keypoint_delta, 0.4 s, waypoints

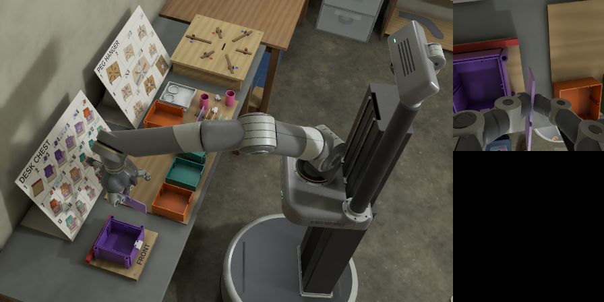R -192 1422 963, 6 99 10, 44 -12 89, 0, tips 0 -7 173, 30 94 176, 0 12 176, -30 95 176. Base. Camera 1608, 7 77 63, 100 -9 0

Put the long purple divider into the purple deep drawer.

R480517440496499498490500501t500528483i500500500m500453467r500500500 B500500500
